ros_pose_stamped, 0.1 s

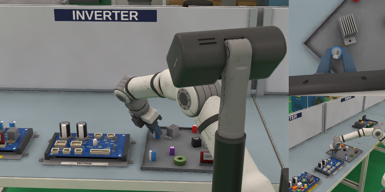R 690 242 832, 34 -42 -84, -77 -64 1, 20. Camera -789 309 1578, 92 -2 -38, -2 -100 0
pose: {position: {x: 0.6901, y: 0.2420, z: 0.8324}, orientation: {x: 0.868, y: -0.407, z: 0.255, w: 0.124}}
gripper: {position: 0.0202}

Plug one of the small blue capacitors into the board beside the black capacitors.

pose: {position: {x: 0.6900, y: 0.2458, z: 0.8482}, orientation: {x: 0.875, y: -0.392, z: 0.258, w: 0.117}}
gripper: {position: 0.0004}
